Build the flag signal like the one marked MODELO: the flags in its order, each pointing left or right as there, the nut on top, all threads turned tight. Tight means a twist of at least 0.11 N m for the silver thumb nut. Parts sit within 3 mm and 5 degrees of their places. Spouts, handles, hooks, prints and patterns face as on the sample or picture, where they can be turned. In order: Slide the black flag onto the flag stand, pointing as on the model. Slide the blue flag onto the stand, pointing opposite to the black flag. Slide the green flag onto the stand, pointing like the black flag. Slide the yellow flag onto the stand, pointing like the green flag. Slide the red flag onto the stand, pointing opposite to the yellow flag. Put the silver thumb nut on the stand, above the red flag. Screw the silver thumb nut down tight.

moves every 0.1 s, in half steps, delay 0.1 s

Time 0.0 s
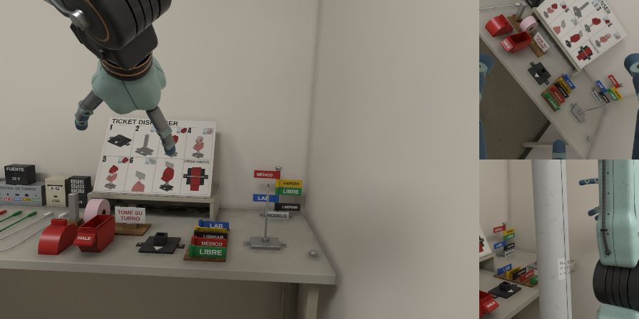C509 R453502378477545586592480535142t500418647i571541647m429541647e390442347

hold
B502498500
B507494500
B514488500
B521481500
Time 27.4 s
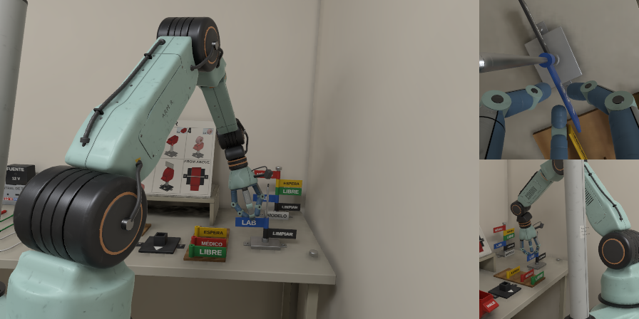C509 R510576472530595494419522446021t500481647i516509646m484509646e471467408

R488482491518528499500
R481494487528542501500
R475500483534552502500
R475504481536556506500
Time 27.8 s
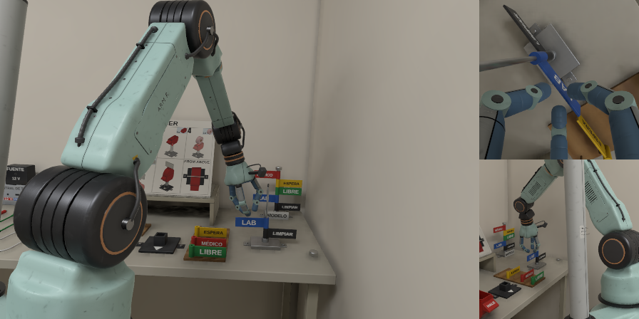C509 R507573470530595502409529472021t500481647i516509646m484509646e469462402

R475506479537558512500
R477506479535558516500
R477506479533560520500
R477506477529560523500
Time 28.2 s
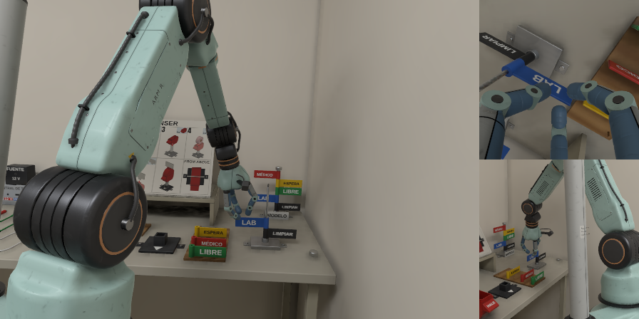C509 R501574466525595516405521521021t500481647i516509646m484509646e467456395

R479508477525558527500
R481508477523558531500
R483506479520558533500
R483506479516558533500
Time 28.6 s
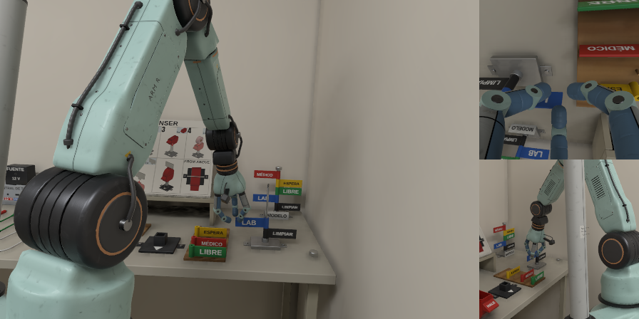C509 R496575461514595526422495562021t500481647i516509646m484509646e467453389

R481508479510558536500
R481506479506558538500
R481506481502560538500
R481508481498558536500
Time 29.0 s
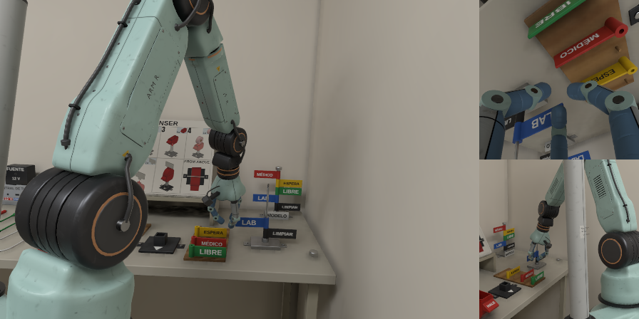C509 R492577457501596529461474588021t500481647i516509646m484509646e468452386

R481510479494558536500
R481510479488558537500
R481508481484558535500
R479508481480560533500
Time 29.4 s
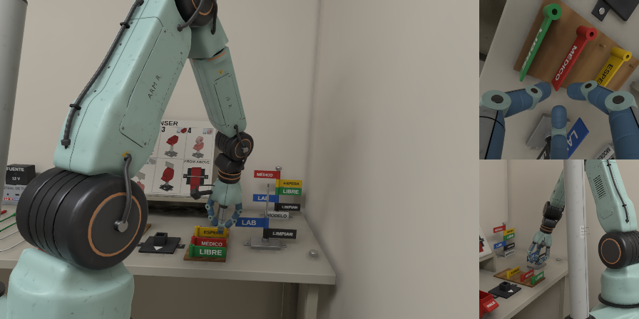C509 R488579452488596525510476596021t500481647i516509646m484509646e469452386

R479510481475560529500
R479510481473558525500
R481510481469558521500
R483508483467558518500
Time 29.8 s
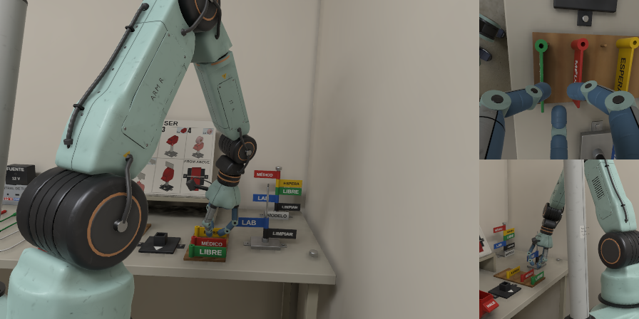C509 R483581448477596516555499584021t500481647i516509646m484509646e471453388

R485510485469554513500
R487510487470548509500
R492510492478534505500
R496510496486522503500
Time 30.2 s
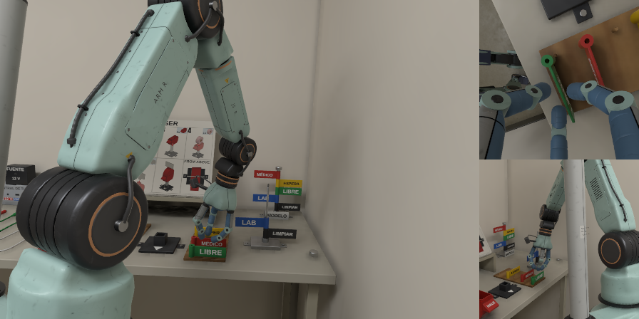C509 R480583444472596504581521555021t500481647i516509646m484509646e472456391

R498506498492512502500
hold
hold
R500512498
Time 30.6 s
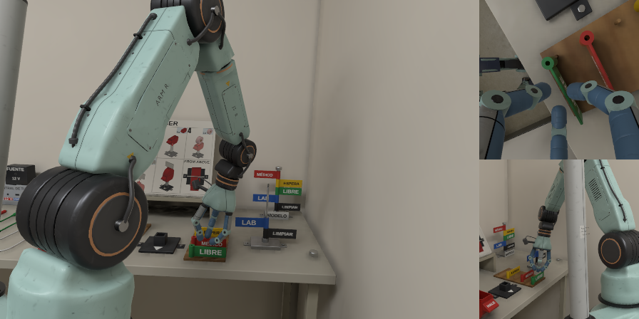C509 R479584444471596501584525547021t500481647i516509646m484509646e473457393

R498524498500500498500
R498530498
R498528498
R500526500
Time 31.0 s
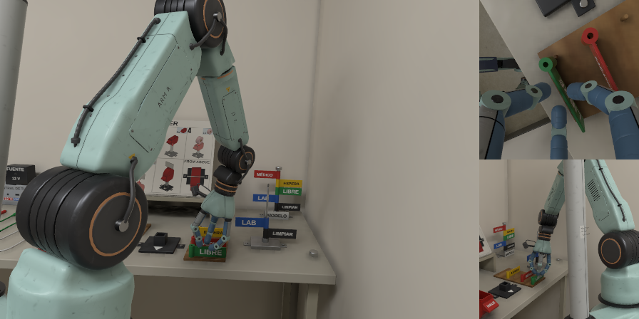C509 R479589443472596501585524548021t500481647i516509646m484509646e474459395

R500522500t500505500i497498500m503498500
R500514500
Rt500505500i496498500m503498500
Rt500505500i496498500m504498500
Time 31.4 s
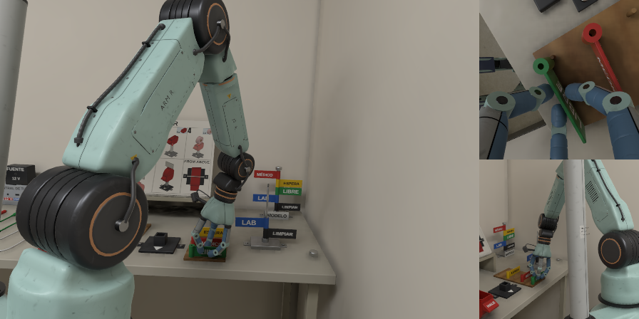C509 R479593443472596501585524548015t500485647i514508646m486508646e475461398

Rt500505500i496498500
Rt500505500i496498500m504498500
Ri496497500m504498500
Rt500499500i501500500m504498500
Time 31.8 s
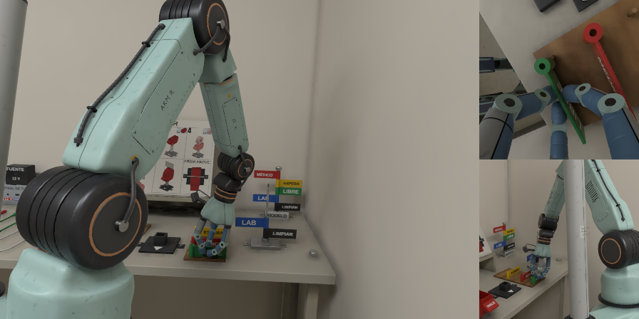C509 R479593443472596501585524548007t500490647i511507647m489506646e475461398

Rm504498500
Ri500500499m505498500
Rm505498500
Rt500506497i492495496m506497496
